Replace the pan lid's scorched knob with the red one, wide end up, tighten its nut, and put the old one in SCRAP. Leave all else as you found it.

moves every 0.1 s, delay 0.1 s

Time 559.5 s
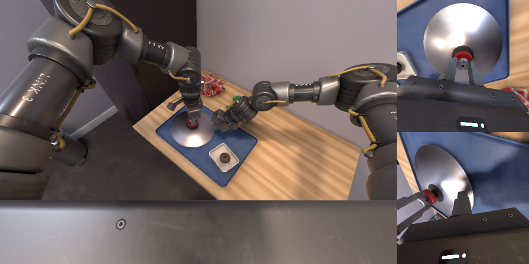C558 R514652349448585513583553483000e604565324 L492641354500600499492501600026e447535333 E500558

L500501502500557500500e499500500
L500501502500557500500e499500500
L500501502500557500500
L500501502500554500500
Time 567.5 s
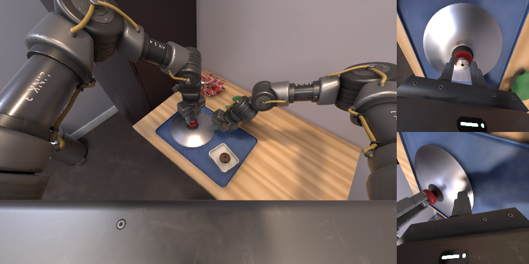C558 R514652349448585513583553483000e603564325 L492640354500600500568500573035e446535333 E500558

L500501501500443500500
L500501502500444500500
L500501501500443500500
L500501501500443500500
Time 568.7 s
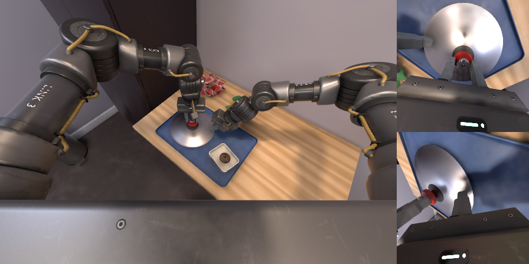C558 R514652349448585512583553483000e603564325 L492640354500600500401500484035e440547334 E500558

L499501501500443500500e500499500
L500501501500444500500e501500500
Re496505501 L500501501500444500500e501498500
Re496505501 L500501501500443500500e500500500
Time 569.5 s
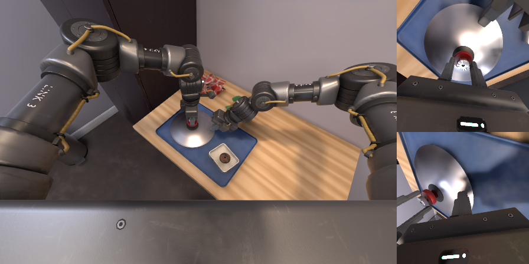C558 R514652349448585513583553483000e603565325 L492641354499600501524501403035e440547334 E500558

L499500502499443500500e500501501
L499501501499446500500
L500501501500454500500e500502501
L499502501500469500465e501496500
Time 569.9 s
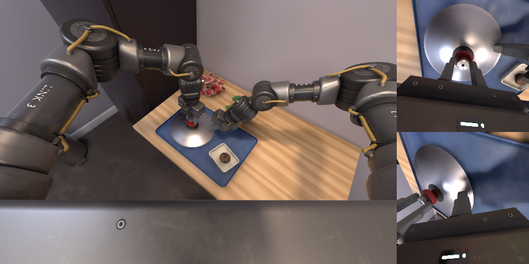C558 R514652349448585512583553483000e603564324 L492641354500600500587500450035e440548334 E500558

L500500502500494500500
L500501501500518500500
L500501501500538500500
L500501501500550500500e505487499
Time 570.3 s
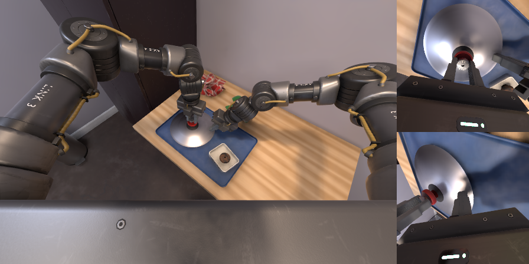C558 R514652349448585512583553483000e604565324 L492641354500600501586501449027e441546334 E500558

L500501501500556500500
L500501501500556500500
L500501501500557500500e508485498
L500501502500556500500
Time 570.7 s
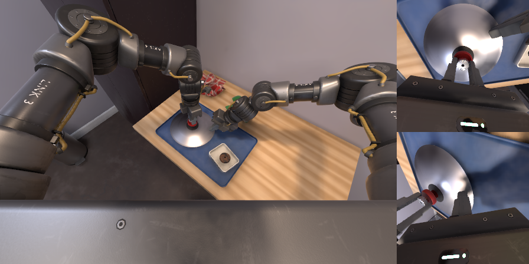C558 R514652349448585513583553483000e604565325 L492641354500600501523501403027e443540333 E500558

L500501502500557501500
L500501502500557501500
L500501502500557500500e506492498
L500501502500556500500e500500500
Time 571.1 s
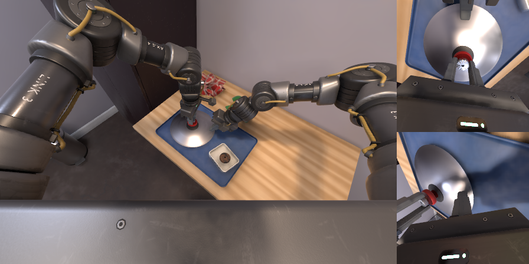C558 R514652349448585513583553483000e604565325 L492641354500600500443500418027e446535333 E500558

L500501502500556500500e497504501
L500501502500556500500
L500501502500557500500e501500500
L500501502500557500500
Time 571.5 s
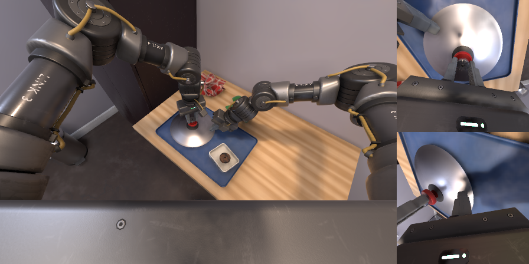C558 R514652349448585513583553483000e604565325 L492641354500600500401500486027e446535333 E500558

L500501502500557500500e501501500
L500501502500556500500e499502500
L500501502500556500500e500501500
L500501502500557500500e501500500
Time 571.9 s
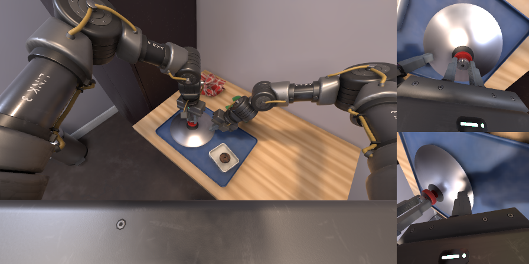C558 R514651349448585513583553483000e604564325 L492640354500600500423500563027e446535333 E500558

L500501502500557500500e499503501
L500501502500557500500
L500501502500557500500e501500500
L500501501500557500500e500501500
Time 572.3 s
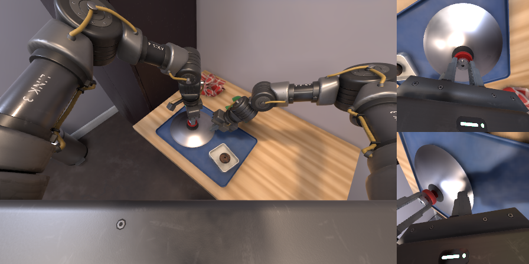C558 R514652349448585513583553483000e604565324 L492641354500600500495500600027e447535333 E500558

L500501501500557500500e500501500
L500501501500557500500e500501500
L500501501500557500500
L500501501500555500500
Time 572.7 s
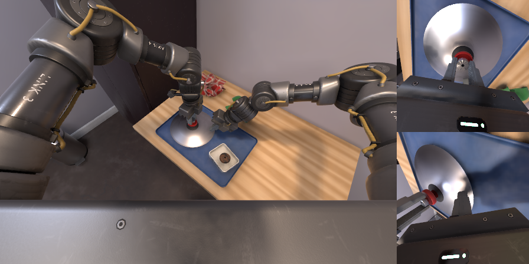C558 R514652349448585512583553483000e604565324 L492641354500600500570500572027e447535332 E500558

L500501501500545500500
L500501501500532500500
L500501501500518500500
hold
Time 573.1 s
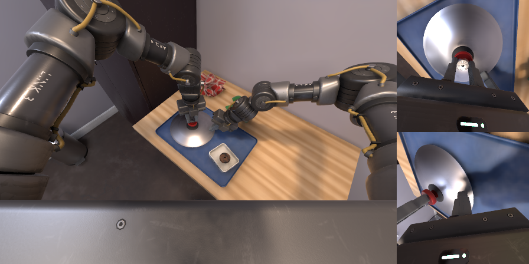C558 R514652349448585512583553483000e603565324 L492641354500600500598500521027e450531331 E500558

hold
hold
L500501501500489500510
L499501501500476500508
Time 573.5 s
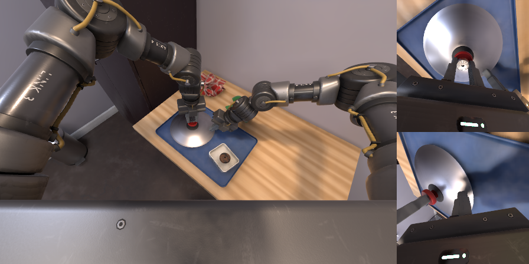C558 R514652349448585512583553483000e604565324 L492641354500600500598500520027e449531331 E500558

L499501501500461500500
L498501502500450500500
L498501502500445500500
L499501502500445500500
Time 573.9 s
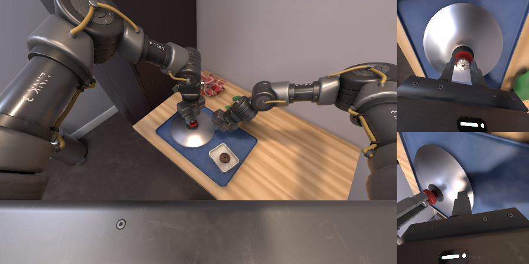C558 R514652349448585513583553483000e603565324 L492641354500600500570500572035e445536333 E500558

L500501501500445500500
L500501501500445500500
L500501501500445500500
L500501501500446500500
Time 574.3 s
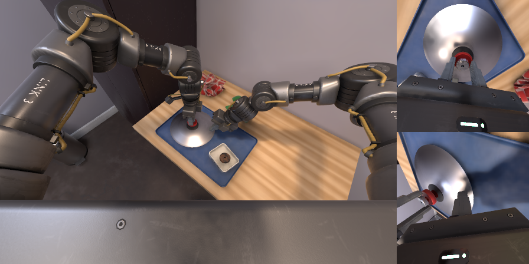C558 R514652349448585512583553483000e604565324 L492641354500600500497500600035e442543334 E500558

L499501502500445500500
L500501502500445500500
L500501501500445500500e497508501
L500501501500445500500e499501501
